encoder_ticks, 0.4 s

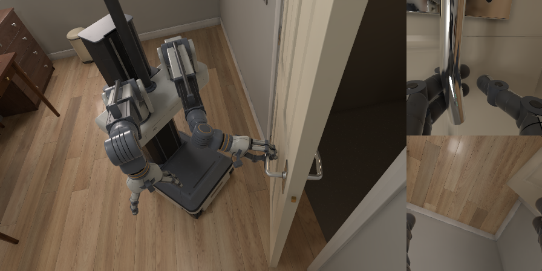R joints 30 116 158 0 -115 -102, 504 -428 1065, 1 0 -100, 31 95 0, 126, tips 0 -75 146, 12 74 147, -12 74 147. L joints -39 94 163 -62 -72 77, 695 -89 996, 79 45 -42, -36 -21 -91, 7, tips 0 11 145, 12 -13 147, -12 -13 147. Torso joints 548. Camera 894 -535 1730, -48 42 -77, 78 60 -15
2385,3367,158,2048,734,890,126,0,-75,146,12,74,147,-12,74,147,1603,3119,163,1338,1224,2924,7,0,11,145,12,-13,147,-12,-13,147,548

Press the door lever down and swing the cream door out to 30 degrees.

2385,3367,157,2048,734,890,126,0,-75,146,12,74,147,-12,74,147,1518,3122,110,1329,1194,2922,4,0,11,145,12,-10,146,-12,-9,146,548
